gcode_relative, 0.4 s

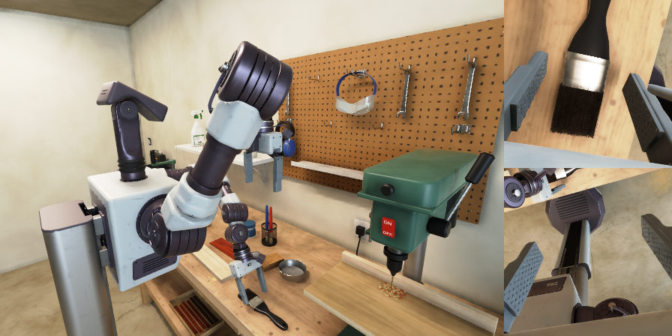R 328 -211 494, 0 0 -100, 0 -100 0, 104. L 373 -114 39, 0 -44 -90, -100 1 0, 78. Camera -135 -715 705, 63 74 -24, 76 -65 -3

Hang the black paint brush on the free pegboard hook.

T2 G91 G1 X0.5 Y-3.9 Z-18.9 A0.1 B0.1 C1.2 S59.1
